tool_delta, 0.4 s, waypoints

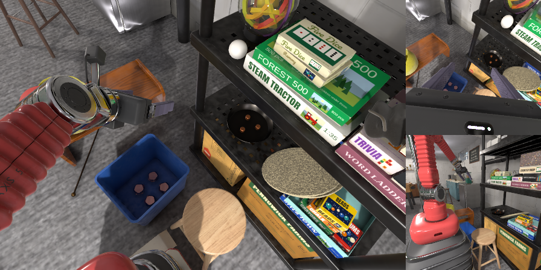R -108 480 364, 29 72 63, 94 -9 -33, 103. Camera 1567, 5 87 49, 100 -6 0

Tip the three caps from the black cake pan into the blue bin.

R495527628483492490467
